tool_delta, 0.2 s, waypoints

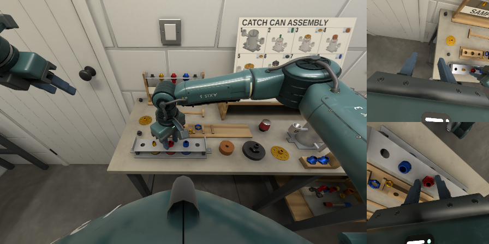R -47 413 296, 0 100 0, -67 0 -74, 36. L -347 209 332, 4 87 49, 100 1 -10, 50. Base. Head 0 46. Camera 471, 0 72 70, 100 0 0

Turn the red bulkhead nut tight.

R499501500500500500500 B500500500 E499500
